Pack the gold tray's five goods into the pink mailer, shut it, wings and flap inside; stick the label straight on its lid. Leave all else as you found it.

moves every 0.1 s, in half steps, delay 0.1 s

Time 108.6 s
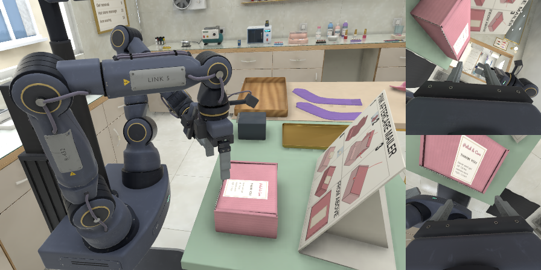C527 R502595395500600500529500404100e427532372 L500597432545523414533406492050e427534522

hold
hold
hold
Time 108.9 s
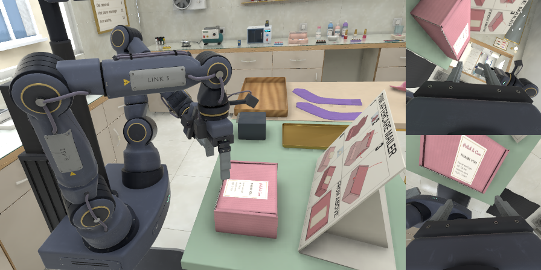C527 R502595395500600500529500404100e427532372 L500597432545523414533406492050e427534522

done
